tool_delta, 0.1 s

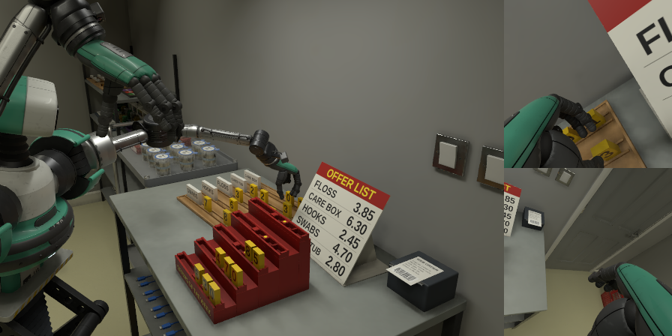R -174 160 621, 0 100 0, 99 0 -11, 96, tips 15 -12 123, 21 106 124, 4 106 125, -13 107 122, -28 104 102. L 112 563 1301, 0 100 0, -83 0 -56, 32, tips 15 -23 124, 24 -70 126, 6 -70 125, -10 -40 66, -21 -40 59. Base. Camera 660, 0 34 94, 100 1 0

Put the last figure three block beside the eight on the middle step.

R499500501 L495496507501500500500t500500500i500500499r500500500l500500499
